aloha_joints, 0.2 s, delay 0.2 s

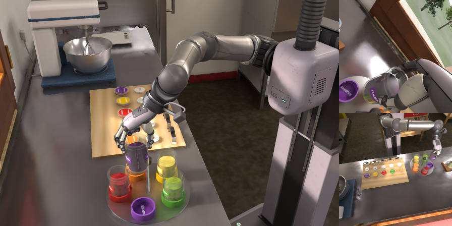R joints 108 3 80 50 -104 -80 67, 656 23 1082, -1 0 -100, 94 -34 -1, 50, tips 13 10 105, 20 72 106, 5 73 105, -8 36 47. Torso joints 768. Base. Camera 964 690 1658, -44 -72 -55, -85 52 0
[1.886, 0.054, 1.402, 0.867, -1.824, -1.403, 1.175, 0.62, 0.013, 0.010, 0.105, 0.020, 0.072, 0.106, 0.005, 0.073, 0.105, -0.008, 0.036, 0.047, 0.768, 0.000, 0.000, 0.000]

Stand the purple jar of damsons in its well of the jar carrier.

[1.731, -0.043, 1.313, 0.810, -1.893, -1.271, 1.292, 0.44, 0.014, 0.034, 0.100, 0.019, 0.061, 0.105, 0.005, 0.058, 0.102, -0.008, 0.035, 0.048, 0.768, 0.000, 0.000, 0.000]
